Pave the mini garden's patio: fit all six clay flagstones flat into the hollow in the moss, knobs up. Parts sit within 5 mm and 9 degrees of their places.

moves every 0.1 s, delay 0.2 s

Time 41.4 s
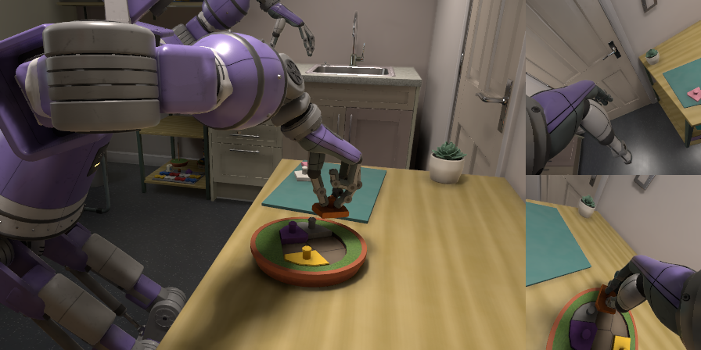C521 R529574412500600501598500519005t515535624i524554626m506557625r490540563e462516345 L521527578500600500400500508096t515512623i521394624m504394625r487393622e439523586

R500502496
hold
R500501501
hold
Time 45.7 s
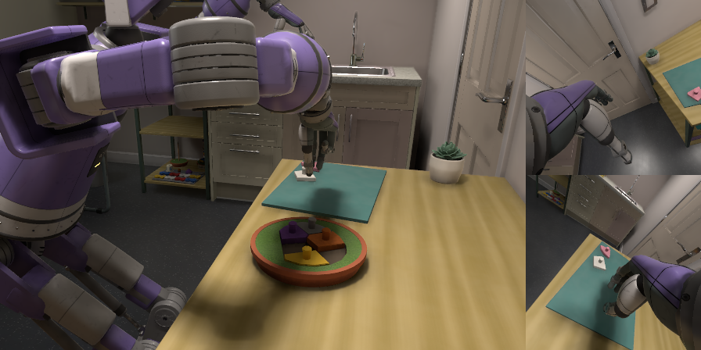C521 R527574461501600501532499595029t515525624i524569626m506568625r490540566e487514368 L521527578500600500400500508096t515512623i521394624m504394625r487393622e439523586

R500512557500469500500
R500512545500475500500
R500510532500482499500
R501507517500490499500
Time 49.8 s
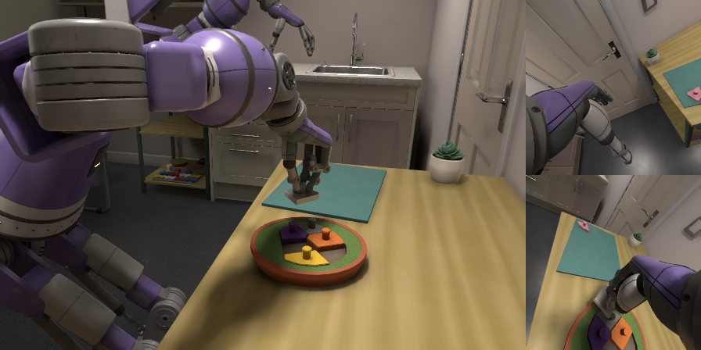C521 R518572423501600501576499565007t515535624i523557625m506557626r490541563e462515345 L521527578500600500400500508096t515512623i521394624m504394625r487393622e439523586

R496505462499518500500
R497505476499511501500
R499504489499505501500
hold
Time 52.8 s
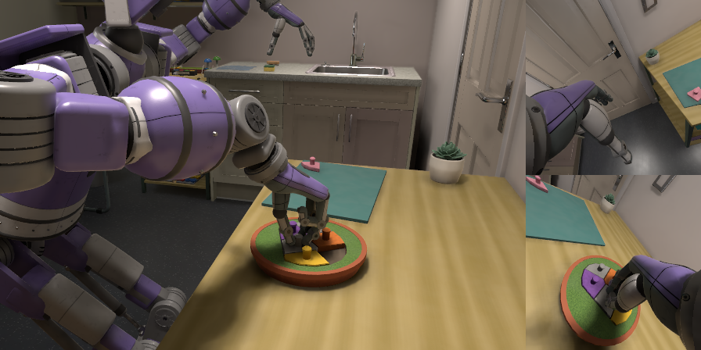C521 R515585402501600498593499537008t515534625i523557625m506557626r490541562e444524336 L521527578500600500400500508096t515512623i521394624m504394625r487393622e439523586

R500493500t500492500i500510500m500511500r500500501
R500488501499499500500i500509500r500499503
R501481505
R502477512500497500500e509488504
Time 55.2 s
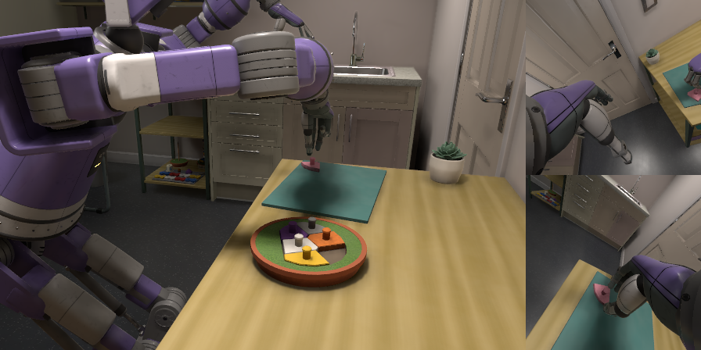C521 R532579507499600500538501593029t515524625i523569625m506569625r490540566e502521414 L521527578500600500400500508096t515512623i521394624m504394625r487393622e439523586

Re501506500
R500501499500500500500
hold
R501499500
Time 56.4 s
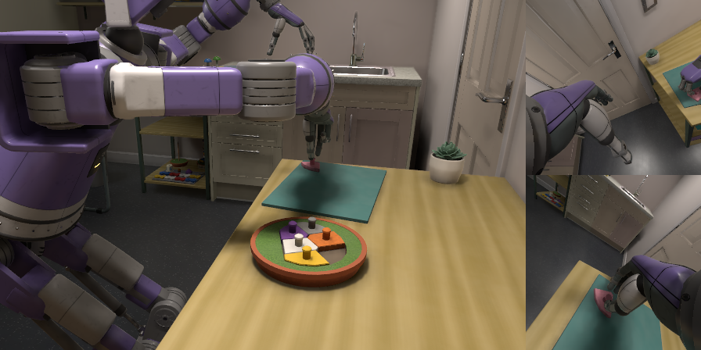C521 R534584511500600500535500594020t515530624i523565625m506565625r490540566e502530418 L521527578500600500400500508096t515512623i521394624m504394625r487393622e439523586

R500502500t500504500i500496500m500496500
R500501500t500504500i500496500m500496500
Rt500501500i500495500m500496500
Rt500499500i501500500m500496500
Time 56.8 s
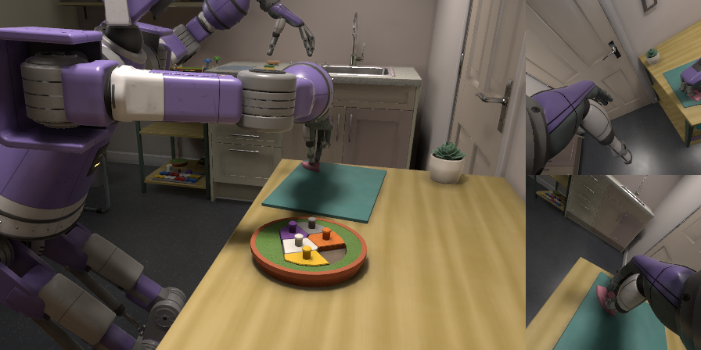C521 R534587511500600500535500594011t515534625i523560625m506560625r490540566e502533418 L521527578500600500400500508096t515512623i521394624m504394625r487393622e439523586

Ri500501500m500495501
Rt500504499i500498499m500500499
R500499500t500506498i499497499r500500499
R500495500t500506499m500501499r500500498
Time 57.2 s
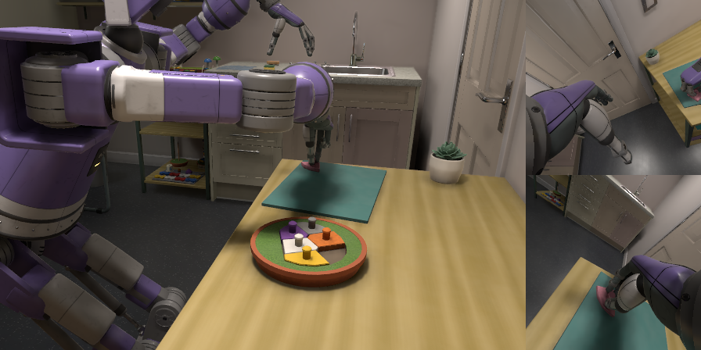C521 R534587511500600500535500594009t515533625i524559626m506556626r490540566e502533418 L521527578500600500400500508096t515512623i521394624m504394625r487393622e439523586

R500488500500499500500t500504499r500500497
R500476498500498500500m500498500
R500468493500497500500
R499469481500491500500r500501499
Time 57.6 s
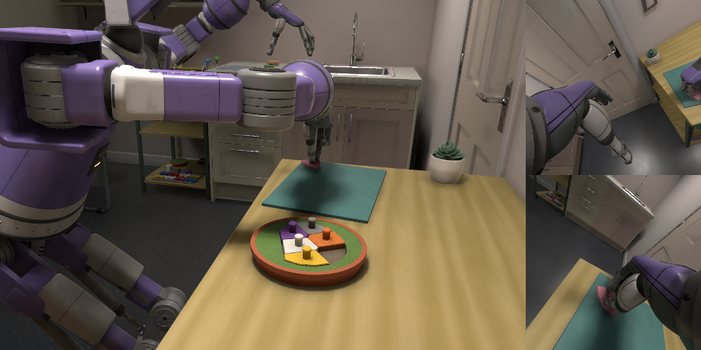C521 R534585511500600500535500594007t515536624i524558625m506558625r490540564e502532418 L521527578500600500400500508096t515512623i521394624m504394625r487393622e439523586

R499476468500484500500 L500500500
R499486454500477500500
R498496446500473501500e497510462
R497500442500471501500e495509463
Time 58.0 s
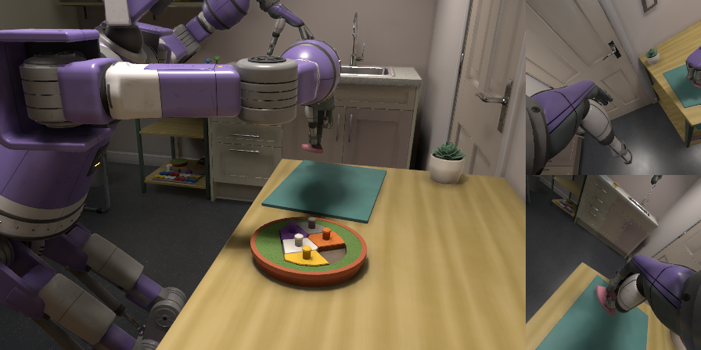C521 R533573503501600500522500598007t515535624i524558625m507557625r490541562e502528411 L521527578500600500400500508096t515512623i521394624m504394625r487393622e439523586

R497501439500470501500
R497500439499469501500
R498501438499469500500
R498501438500469500500e494503480
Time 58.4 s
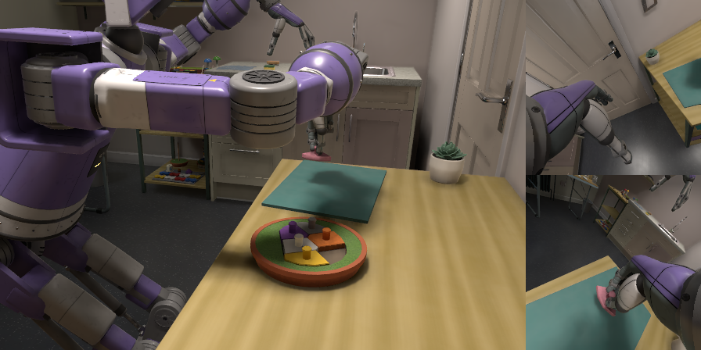C521 R532571479500600500481500598007t515535624i524558625m507557625r490541562e500532395 L521527578500600500400500508096t515512623i521394624m504394625r487393622e439523586

R497501439500470501500e494499482
R497501438499469501500e495497485
R497501438499469501500e495498487
R497501439499469501500e495493487
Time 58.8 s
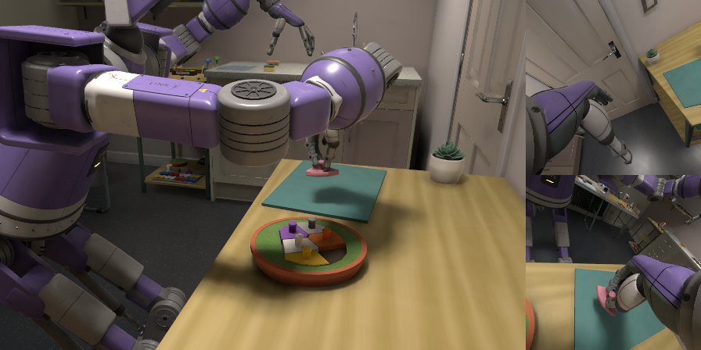C521 R531571453501600501440500580007t515535624i524558625m507557625r490541562e497534385 L521527578500600500400500508096t515512623i521394624m504394625r487393622e439523586

R497501439499469500500e494484485
R498502439498470500500e492474484
R498503440498470500500e493471486
R498505443499472501500e493476488
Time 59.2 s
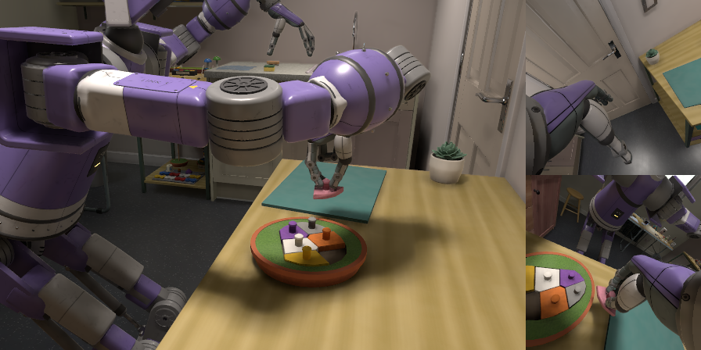C521 R530572427501600501411500545007t515535624i524558625m507557625r490541562e495531379 L521527578500600500400500508096t515512623i521394624m504394625r487393622e439523586

R497506448499475501500e492480488
R498505463499482500500e493486491
R499505477499488500500e496493495
R500504489499494500500e499495499
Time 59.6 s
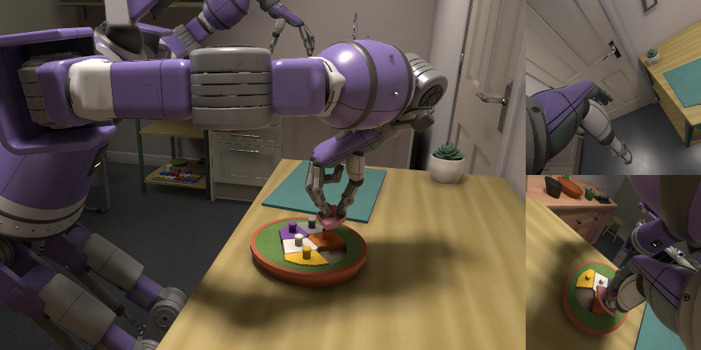C521 R529573403500600501400500506007t515535624i524558625m507557625r490541562e491520372 L521527578500600500400500508096t515512623i521394624m504394625r487393622e439523586

R500503496e500494501
Re500497501
hold
hold
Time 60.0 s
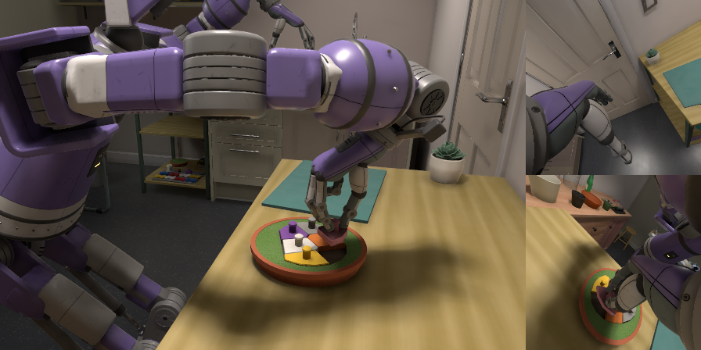C521 R529575397500600500400500495007t515535624i524558625m507557625r490541562e490518371 L521527578500600500400500508096t515512623i521394624m504394625r487393622e439523586

hold
R500504500501501500500
R500508500502502500500
R500510499
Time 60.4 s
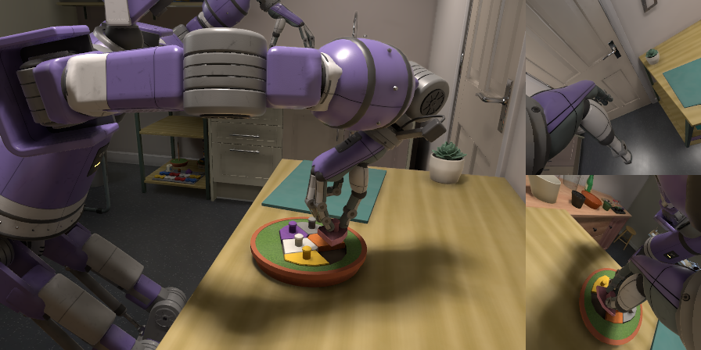C521 R529575397500600500400500495007t515535624i524558625m507557625r490541562e490517371 L521527578500600500400500508096t515512623i521394624m504394625r487393622e439523586

R500511499501501499500
R500510500501501499500
R500510500
R500508500
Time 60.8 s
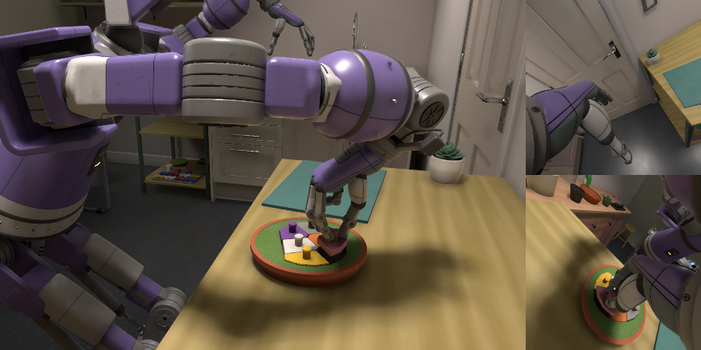C521 R529580396501600502400501497007t515535624i524558625m507557625r490541562e490520370 L521527578500600500400500508096t515512623i521394624m504394625r487393622e439523586

R500507500
R500505500
R500505500
R500504500
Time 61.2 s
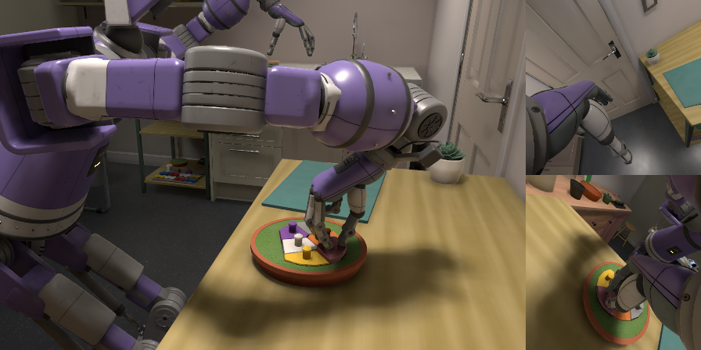C521 R529583396501600502400501497007t515535624i524558625m507557625r490541562e490522370 L521527578500600500400500508096t515512623i521394624m504394625r487393622e439523586

R500503500
hold
hold
hold
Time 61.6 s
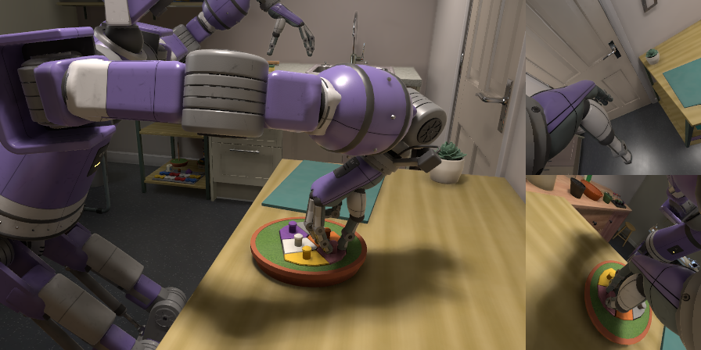C521 R529585396501600502400501497007t515535624i524558625m507557625r490541562e490523370 L521527578500600500400500508096t515512623i521394624m504394625r487393622e439523586

Rt501501500i500499500
R500501500t500501500i500499500m500499500
Rt500499500i500501500m500501500
R500499500t500498500i500502500m500502500
Rt500497500i500503500m500503500
R500497500t500497500i500504500m500504500
R500493500t500492500i500508500m500509500r500500501
R500488500t500487500i500513500m500514500r500499503e499491500
R498476500500502500500t500484500i500516500m500517500e497485498
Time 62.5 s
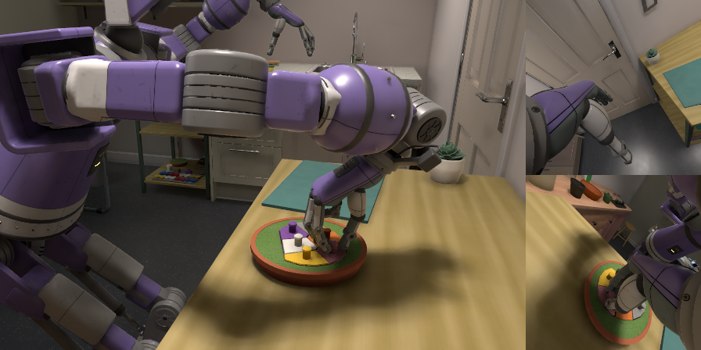C521 R529584396501600502400501497013t515532625i524561625m507560625r490541562e490523370 L521527578500600500400500508096t515512623i521394624m504394625r487393622e439523586

R494465501500504501500e494482494
R484457502499509501500r500500501e487471490
R474456504499514501500r500500501e481471483
R468459505499518501500e475478477
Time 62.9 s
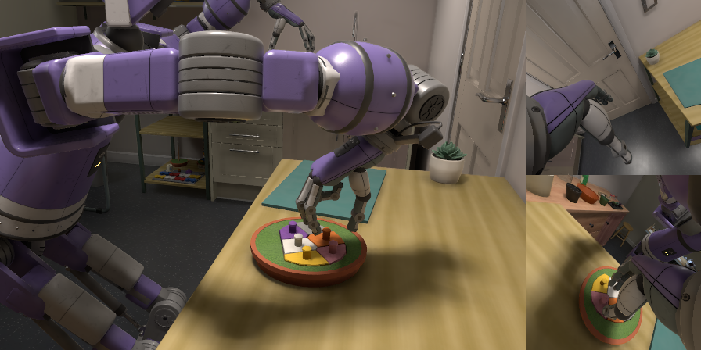C521 R528574397501600503400501500044t514517625i524577625m507577625r490540565e488517369 L521527578500600500400500508096t515512623i521394624m504394625r487393622e439523586

R468467505499519501500e474484477
R476479504499515501500
R486490502500509501500
R494497501
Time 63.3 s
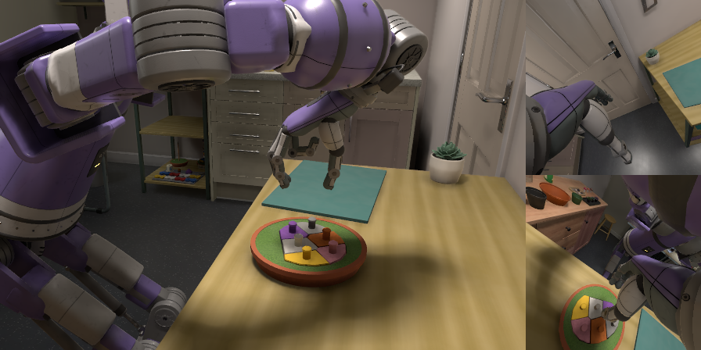C521 R516557398501600500403501524049t514515625i524579625m507579625r490540566e478507360 L521527578500600500400500508096t515512623i521394624m504394625r487393622e439523586

hold
hold
hold
hold
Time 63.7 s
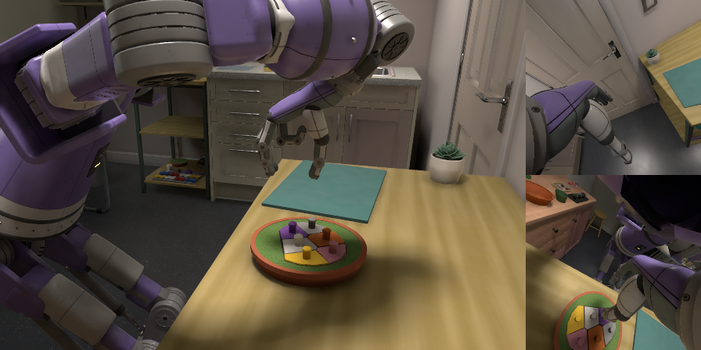C521 R512555399500600500405500532049t514515625i524579625m507579625r490540566e475506358 L521527578500600500400500508096t515512623i521394624m504394625r487393622e439523586

hold
hold
hold
hold
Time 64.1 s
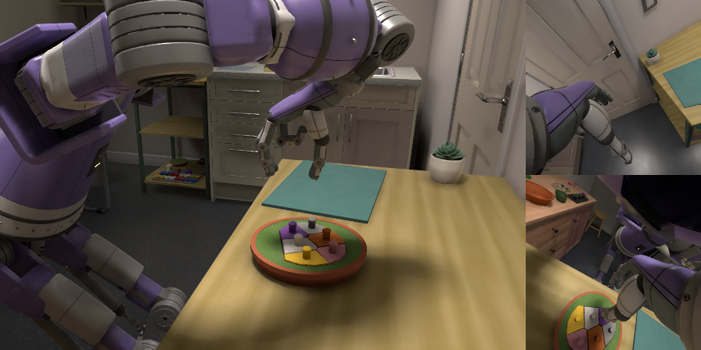C521 R512555399500600500405500532049t514515625i524579625m507579625r490540566e475506358 L521527578500600500400500508096t515512623i521394624m504394625r487393622e439523586

hold
hold
hold
hold
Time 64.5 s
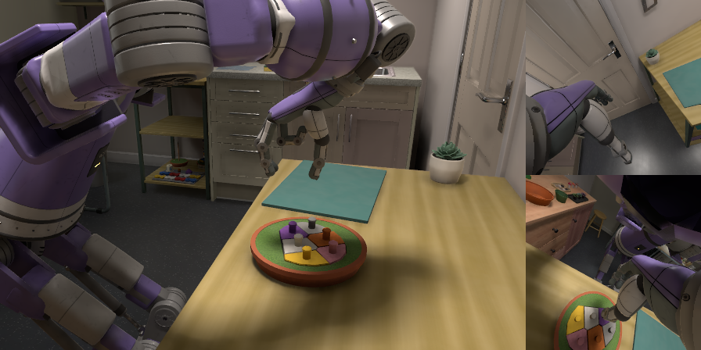C521 R512555399500600500405500532049t514515625i524579625m507579625r490540566e475506358 L521527578500600500400500508096t515512623i521394624m504394625r487393622e439523586

done
